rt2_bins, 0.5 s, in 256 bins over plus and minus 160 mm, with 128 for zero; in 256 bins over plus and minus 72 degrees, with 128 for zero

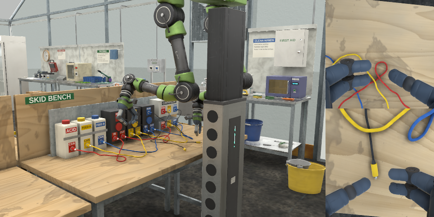R 199 -213 58, 8 -17 -98, 45 -87 19, 24, tips 0 -21 130, 12 20 131, -12 20 131. L 261 333 204, -25 0 -97, 0 100 0, 24, tips 0 21 130, 12 -20 130, -12 -20 130. Base. Camera -920 1420 546, 65 -74 -16, -75 -66 0

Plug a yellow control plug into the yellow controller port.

0 127 128 95 129 130 128 206 128 128 128 128 128 128 128 128 128 128 128 128 128 128 128 207 128 128 128 128 128 128 128 128 128 128 128 128
